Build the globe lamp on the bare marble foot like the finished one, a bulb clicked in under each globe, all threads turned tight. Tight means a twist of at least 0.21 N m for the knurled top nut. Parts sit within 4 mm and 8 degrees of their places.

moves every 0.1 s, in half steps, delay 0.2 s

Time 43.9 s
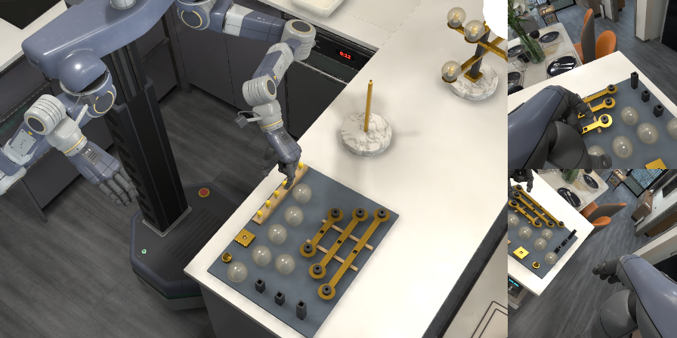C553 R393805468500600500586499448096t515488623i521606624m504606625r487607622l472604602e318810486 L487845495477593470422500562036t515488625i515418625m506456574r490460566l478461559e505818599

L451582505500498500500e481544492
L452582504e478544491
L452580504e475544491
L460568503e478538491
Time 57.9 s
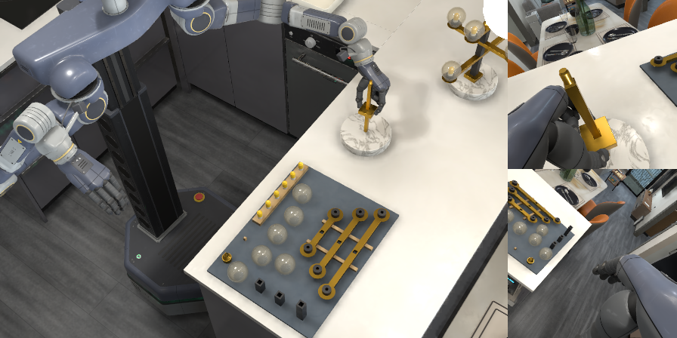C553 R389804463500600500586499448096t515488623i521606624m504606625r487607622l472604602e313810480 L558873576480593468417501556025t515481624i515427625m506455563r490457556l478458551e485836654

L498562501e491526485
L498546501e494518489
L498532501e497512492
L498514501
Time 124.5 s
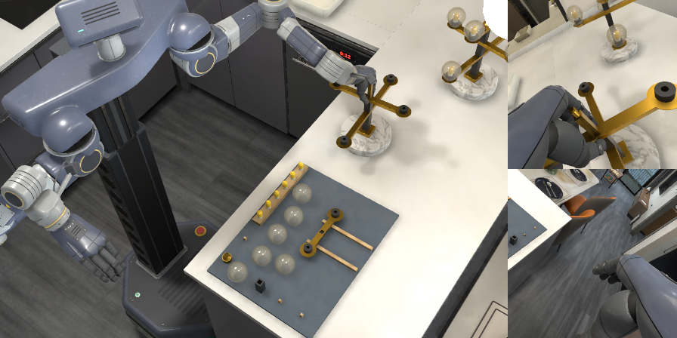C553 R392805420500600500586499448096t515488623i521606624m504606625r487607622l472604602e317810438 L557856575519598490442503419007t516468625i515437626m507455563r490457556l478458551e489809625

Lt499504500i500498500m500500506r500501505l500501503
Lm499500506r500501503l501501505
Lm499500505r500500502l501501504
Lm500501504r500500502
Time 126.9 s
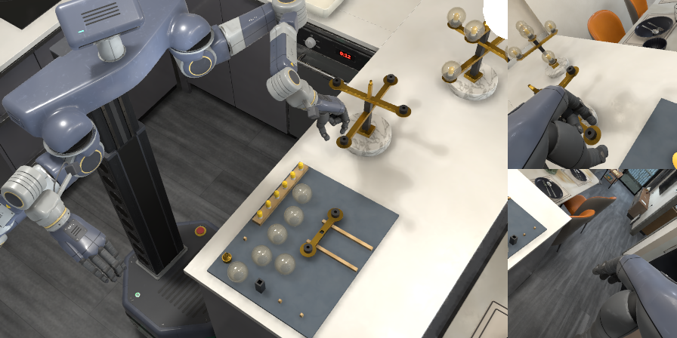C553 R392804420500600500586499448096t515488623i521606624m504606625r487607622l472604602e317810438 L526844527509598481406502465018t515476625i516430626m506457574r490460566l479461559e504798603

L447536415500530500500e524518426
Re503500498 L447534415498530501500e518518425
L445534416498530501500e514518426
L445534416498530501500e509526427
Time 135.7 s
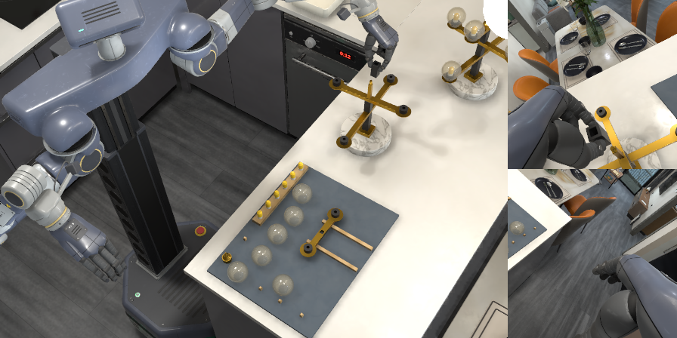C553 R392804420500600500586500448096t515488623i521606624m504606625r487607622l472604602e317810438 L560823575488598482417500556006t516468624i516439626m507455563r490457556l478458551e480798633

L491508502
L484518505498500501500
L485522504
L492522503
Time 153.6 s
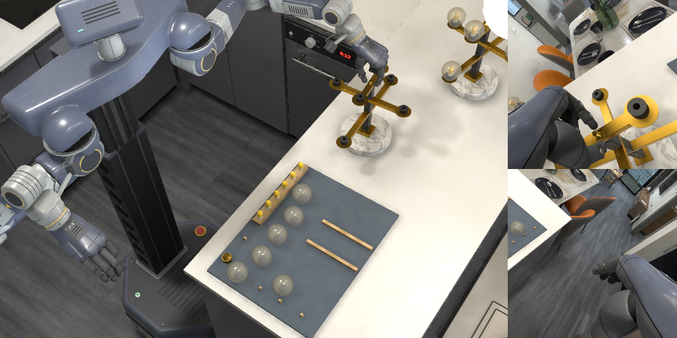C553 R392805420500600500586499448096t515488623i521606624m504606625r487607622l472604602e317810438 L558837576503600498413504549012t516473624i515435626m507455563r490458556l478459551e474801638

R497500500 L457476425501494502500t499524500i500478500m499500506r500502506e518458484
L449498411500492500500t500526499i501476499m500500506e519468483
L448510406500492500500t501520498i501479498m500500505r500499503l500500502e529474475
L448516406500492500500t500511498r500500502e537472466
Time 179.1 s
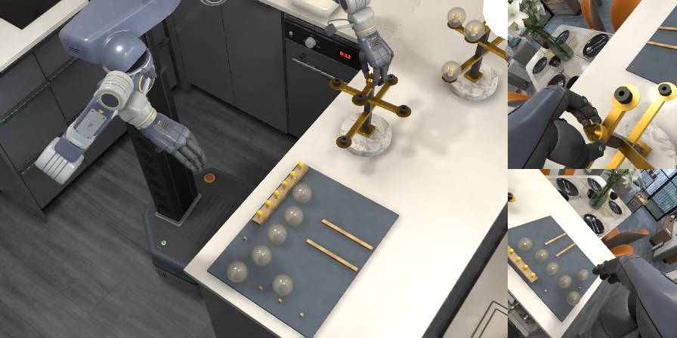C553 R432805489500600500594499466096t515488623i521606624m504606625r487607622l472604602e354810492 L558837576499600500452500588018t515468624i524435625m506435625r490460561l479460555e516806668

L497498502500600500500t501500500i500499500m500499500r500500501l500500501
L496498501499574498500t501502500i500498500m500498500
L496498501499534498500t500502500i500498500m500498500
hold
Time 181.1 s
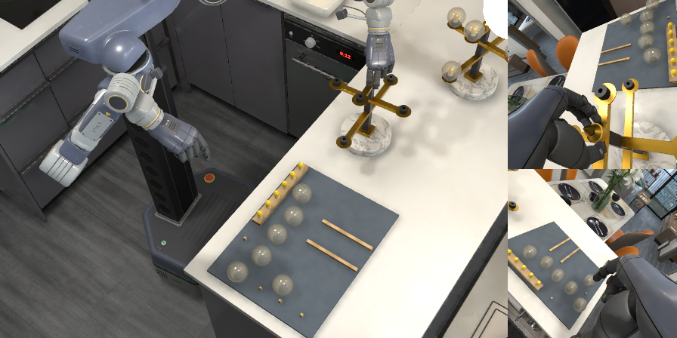C553 R438806492504600507593499465054t515500624i515593625m506544574r490540566l479539560e356810491 L558837576499600501492499600025t515472624i524432625m506432625r490460561l478460555e518808661

R577524541526504488500t500513500i500488500e546522485 L497498500500406500500t500501500r500500501l501500501e500504500
R579524540526504488500t500510500i500495500 L497498500500404500500i499500500e506532465
R584524544526506485500t500502500i500496500 L497498500499398498500r500500501
R588526549528506484500t500502500 L498498501500392500500t500498501i500504500m500503500r500500504l500501504
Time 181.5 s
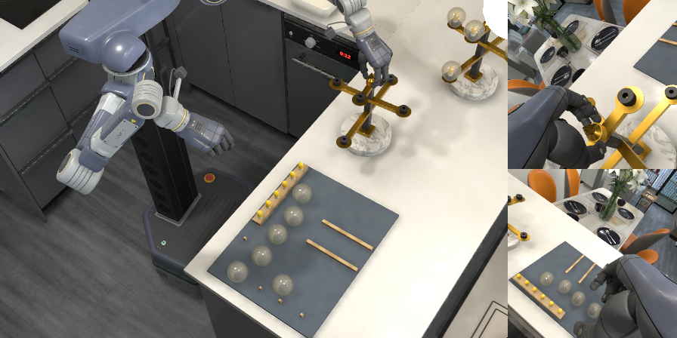C553 R455811502513596525592498461029t515516624i515576625m506544574r490540566l479539560e366815487 L557837576499600500430499571025t515472624i524432626m506432625r490460562l479460556e516807667

R590528552531506484500t500500499i500498500 L498498501500390500500t500497500i500505500m500505500
R592528550531506484500t500507499i500492499m500500498r500501498l500501498e558544503 L498498501500398500500t500495500i500506500m500505500
R593528549531506484500t500502500i500498500m499500500r500501500l500501499e556542507 L497498502502470499500t500499500i500501500m500501500
R592528550531504484500i500502500m500500501 L496500505503556500500t501493498i499503498m500503498l500499499
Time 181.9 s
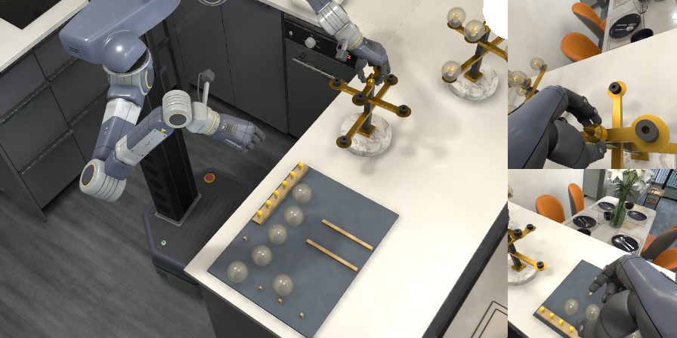C553 R476817513525586545590497457025t515519624i515573625m506544574r490540566l479539560e379823485 L557837575500600498400500501021t515471624i524435626m506435626r490460566l479461559e518807654

R590528554528506484500t500498501m500500501r500500501 L496500508501600502500t502486496i499506498m500506497r500500497l501500498
R591528556528506484500 L499500508498608501500i499506498m500507497l501499497e485530572
R589528550529506485500 L500500507498606501500t499487496i499508498m500508497r500500497e487518553
R585528545529506485500 L501498504500602500500t498485495i498509497m499509497r500500497l501500497e492512529
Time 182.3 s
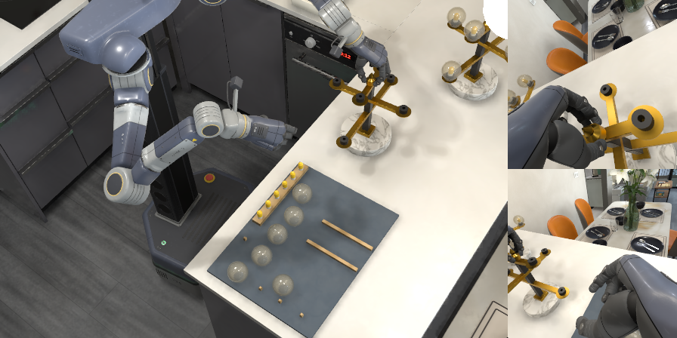C553 R497823524536570561588496453024t515520624i515573625m506544574r490540566l478540559e391833488 L557837575499600500408499539018t517468624i524436625m506435625r490460564l479461558e518809658

R584528544528506484500 L501498502500602500500r500500497l500500498
R584528544526506485500 L502498503498600501500r500500497l500500498
R585528545527506486500e552534538 L502498503498602501500t499492498i500504499m500504499r500500499
R587528547529506485500e552530541 L502498503498604501500t500499500i501500500m501500500r500500502l500500501
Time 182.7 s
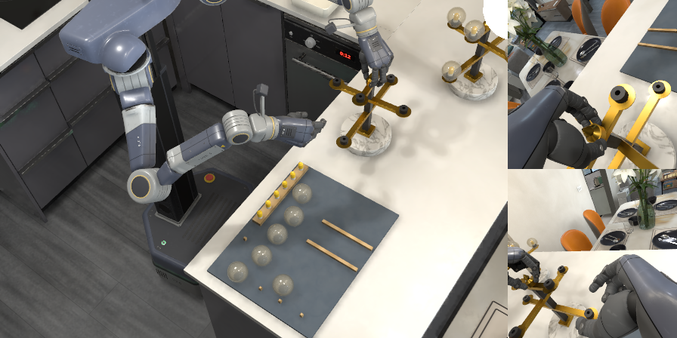C553 R516828534544551573586497450024t515520625i515574625m506544574r490540566l478540559e403843495 L557837576499600501460499592017t517468624i523437625m506436625r490460561l479460555e516813665

R581528543526506485500e550528542 L501498502497566500500t500501500i500498500m501498500r500500502
R570524535521506489500e545520539 L498498501497484500500t499503500i500497500m500497500
R553516533517506492500e538512529 L497498502500422500500m500497500
R533510533508504494500 L495498504500402500500
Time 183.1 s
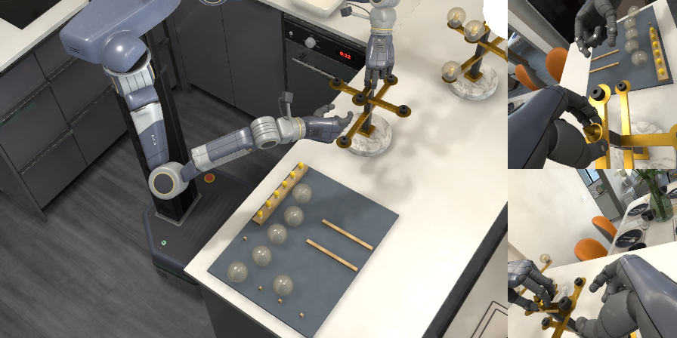C553 R535834544551531580585500447024t515520625i515574625m506544574r490540566l478540559e414850503 L558837576499600501513499599021t519470624i524435625m506434625r490460562l479460555e518811655

R520508530 L494498502500400500500e491518522
R519508528 L494498499497398500500e496534485
R520510530 L498498497497396500500
R519508531 L499500498500392500500i499501500
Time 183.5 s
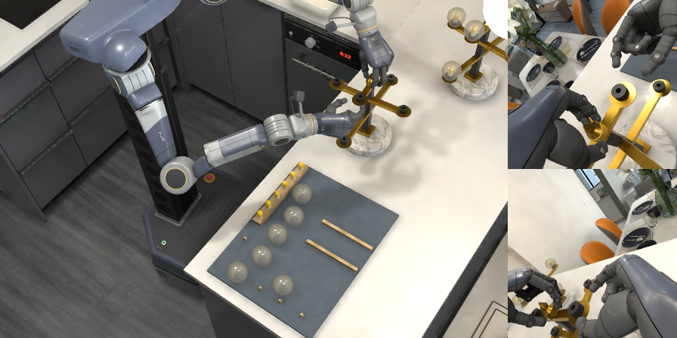C553 R543836551553525581584500445024t515520625i515574625m506544574r490540566l478540559e421852508 L557837576499600500444499583025t517472624i524432625m506432625r490460562l479460555e516814664

R516508528 L497498500500390500500t498496500i500504500m500504500r500499504l500501504
R513506523 L496498498500390500500i499500500m500505500
R508504517t500505499i500497500 L496496498502406499500t498496500i500499500m500505500
R502500509i500496500 L497498500503480500500t500501500m500505500
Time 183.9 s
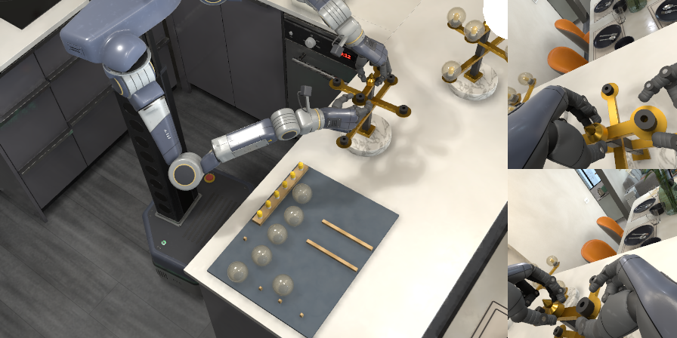C553 R548839557553525581584500445024t515520625i515574625m506544574r490540566l478540559e426852512 L558837576500600498402500518022t516471624i524434626m506434625r490460564l478461558e517815656

Rt500501500i500499500 L498500501501562502500m500505500e497510548
Rt500505499i500497499m500500499r500500499 L498500504501602502500t501494499i500503500m500502499
R499498506500500500500t500501500i500498500m500501500r500499500 L497500502500610500500t501485496i499506499m500503498r500500498l501499498
Rt500504499i500495499m500500499r500500499 L496500498498608501500t501485496i499507498m500505497r500500497e487522545
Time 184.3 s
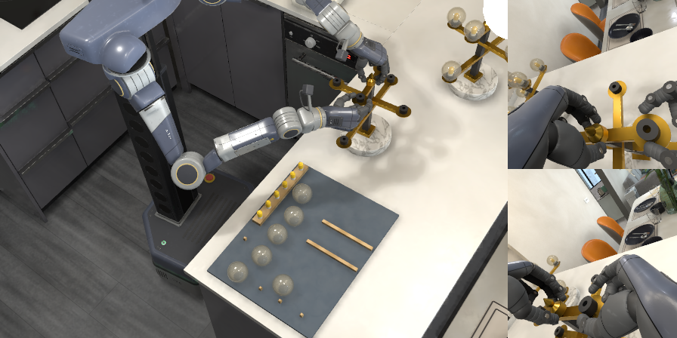C553 R549839559553525581583500445019t515523624i516571625m506543574r490540566l478540559e427853513 L558837576499600500402500521021t515472625i524432625m506438626r490460566l478461559e518814652

Rt500499501i500500501m500500501r500500501 L498500497500604500500t501486496i499508498m500507497l501499497
Rt500503500i500498500m500499500r500501500 L498498497500604500500t502485495i499509497m500508496r500500497
Rt499498501i499501501m500500501 L495498496500606500500t502487496i499508498m500507497l500500498
R494498499t500498500 L493498498499608498500t501494498i499503499m500503499r499500500l500500501
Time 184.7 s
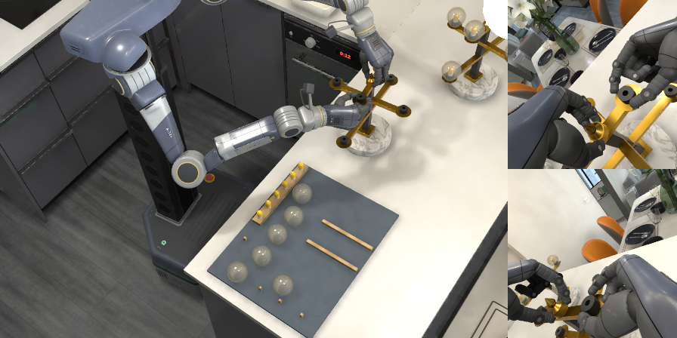C553 R549839559553525581583500445016t515526624i516569625m506543574r490540566l478540559e427852513 L558837576499600500447499585017t515468624i524434625m506438625r490459563l479460557e515818662

L493498498499604498500t500501500i500499500m500499500r500500502
L492498499500536500500t500502500i500498500m500498500e507480477
L491498502500450500500t500503500i500497500m500497500
L491498505502404499500t501502500m500496500
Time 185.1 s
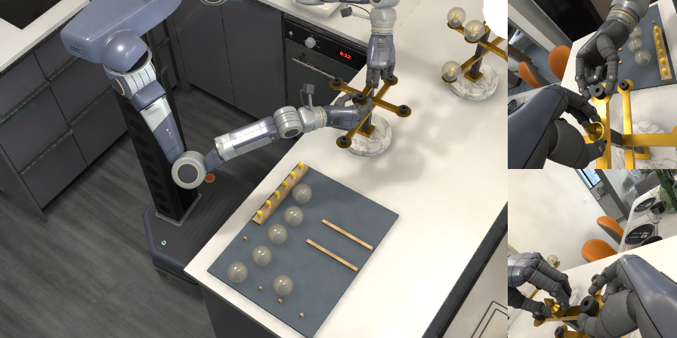C553 R549839559553525581583500445017t515524624i515569626m506543574r490541566l478540559e427853513 L559837575499600500513500599021t514471624i524433625m506437625r490460563l479460557e517815653

L492498503500396500500i500501500e488530530
L496498501500396500500i500501500e494522505
L499498498500396500500i500501500
L499498498500394500500m500501500
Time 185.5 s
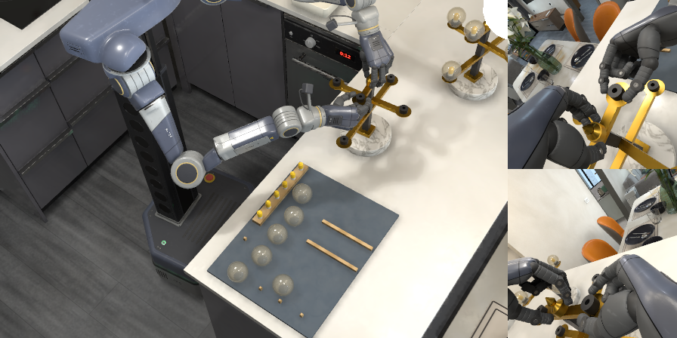C553 R548839559553525581583500445017t515524624i515569626m506543574r490541566l478540559e427853513 L557837576499600500443499582026t515472624i524431625m506432625r491459563l479460557e515821661

L497498500500392500500t500499500m500499500r500500502l500501502e513472452
L496498498500390500500t500495500i500505500m500499500r500500503e516460435
L497498500502390499500
L497498500502446499500t500501500i500505500l500500501
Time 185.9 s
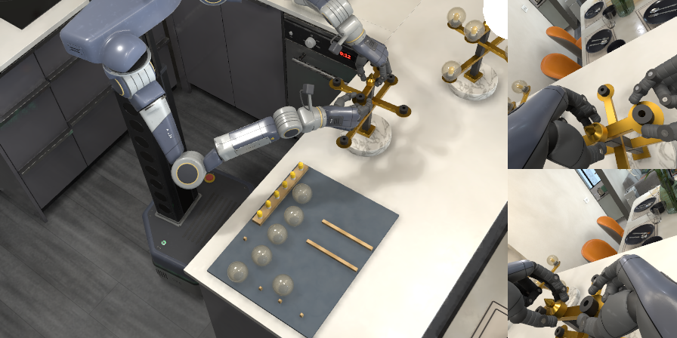C553 R549839559553525581583500445017t515524624i515569626m506543574r490541566l478540559e427853513 L557837576499600499403499526025t515472624i524432625m506432625r491460565l479461558e516818656

L499498498502534499500t502495498i499502499m500502499e499500528
L500500503500592500500t503487496i499504498m500505498r499500497l500499498
L499500508500608500500t502482495i499506498m500507498l501500497
L500498507500608500500t500482494i499507498m500507498r500500497l501500497
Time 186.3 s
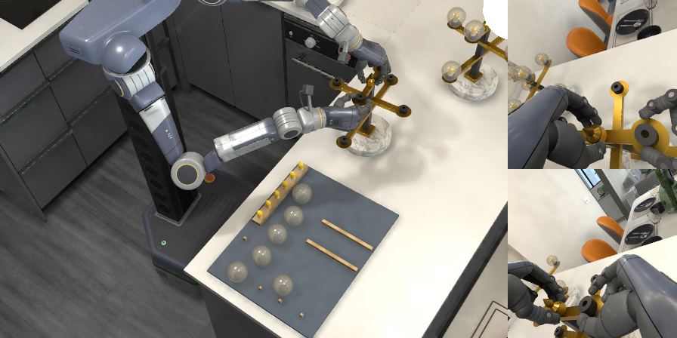C553 R549839558553525581583500445017t515524624i515569626m506543574r490541566l478540559e427853513 L557837575500600500401500513022t515471624i523436625m506433624r490459566l479461560e518814650

L502498503500606500500t499484495i499509498r500500497l501499498e490514533
L503498500498606501500i499510497l501499498
L501498502498606501500t498484495r500500497l500500498
L500498500498606501500t499491498i499505499m500503499r500500499l500500499
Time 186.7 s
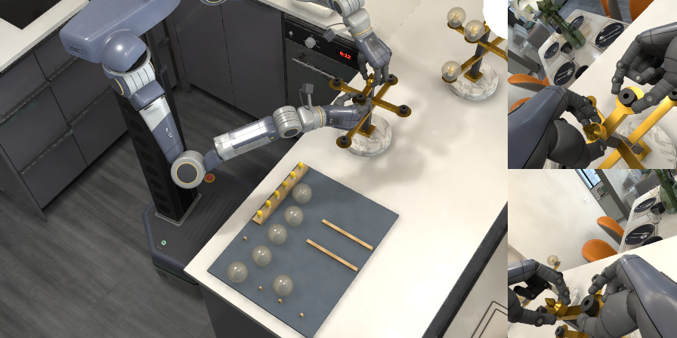C553 R549839559553525581583500445017t515524624i515569626m506543574r490541566l478540559e427852513 L557837576499600501440499580019t517469624i524435625m506435624r490460562l479460556e515819661

L500498500498608501500t500499500i499500500m500501500r500500501l500500501
L499498498497590500500t501501500i500498500m500499500
L497498500497548500500t500502500i500498500m500498500
hold
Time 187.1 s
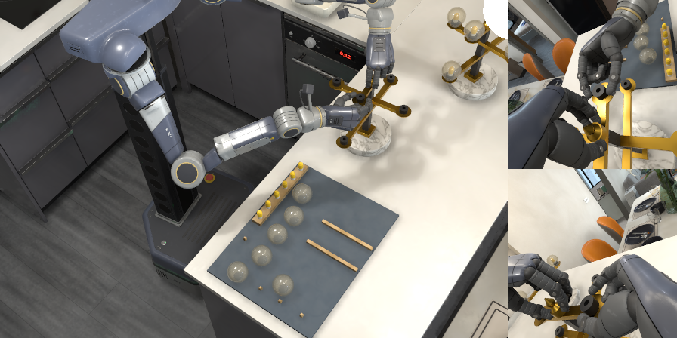C553 R549839559553525581583500445017t515524624i515569626m506543574r490541566l478540559e427852513 L558837576499600501520500598021t517470624i524433625m506434624r490460562l479460555e517815651

L494496502500502500500
hold
L497498500
hold
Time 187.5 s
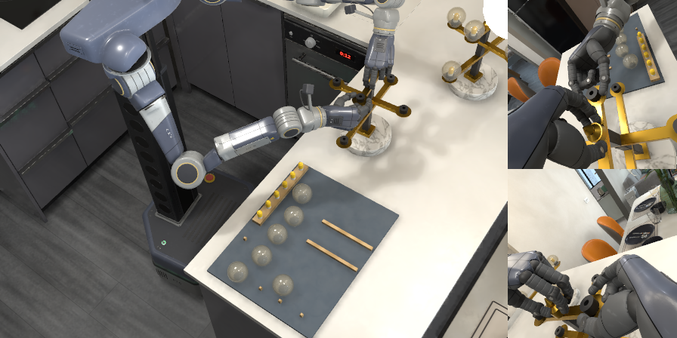C553 R549839559553525581583500445017t515524624i515569626m506543574r490541566l478540559e427852513 L558837576499600500526500596024t517471624i524432625m506432624r490460562l479460556e518814650

hold
R496498498 L496500498
Lt500502500r500500501l500500501
L496498498t499503500r500500502l500500502
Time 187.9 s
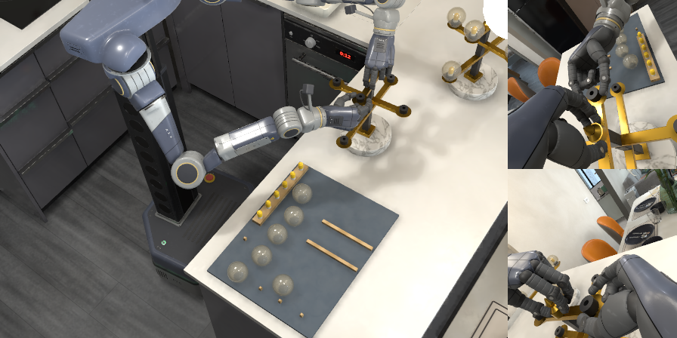C553 R549839559553525581583500445017t515524624i515569626m506543574r490541566l478540559e427852513 L558837576499600500526500596024t517471624i524432625m506432624r490460562l479460556e518814650

Lt499502500r500500502
Lm500500501r500500502
L496498501500494500500t499501500r500500502l500500501
L496500501500458500500e497512532
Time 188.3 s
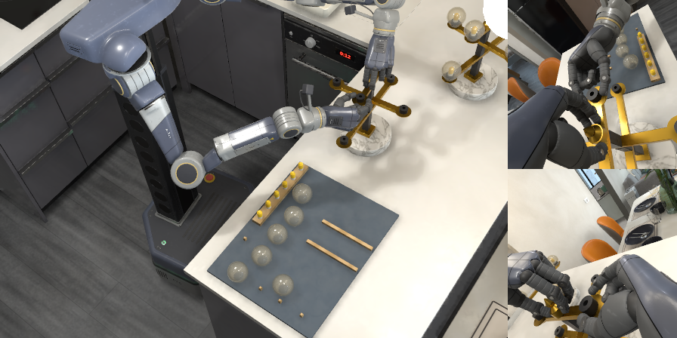C553 R549839559553525581583500445017t515524624i515569626m506543574r490541566l478540559e427852513 L558837575499600500526500596026t516474624i524432625m506432624r490460564l478460558e518814649

L497500502500418500500r500500501
L495500504500400500500l500501501
L494498502500396500500e488530527
L496498498500396500500
